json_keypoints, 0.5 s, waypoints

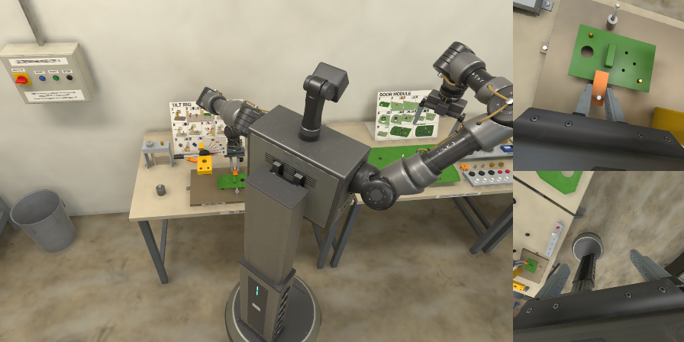R 409 -285 652, 0 0 -100, 0 -100 0, 110. L 253 504 55, -35 -36 -87, -72 70 0, 23. Base. Camera -694 -362 1341, 56 42 -71, 63 -78 3
{"right": {"points": [409.2, -285.0, 771.9, 409.3, -219.8, 652.0, 409.2, -349.8, 651.8]}, "left": {"points": [295.6, 547.1, 158.4, 238.0, 519.3, 54.6, 268.8, 489.3, 54.5]}, "base": [0.0, 0.0, 0.000]}

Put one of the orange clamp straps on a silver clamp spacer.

{"right": {"points": [410.1, -284.1, 771.9, 410.1, -218.8, 652.1, 410.1, -348.8, 651.8]}, "left": {"points": [296.0, 547.0, 158.1, 235.2, 523.3, 54.0, 272.8, 486.0, 54.0]}}
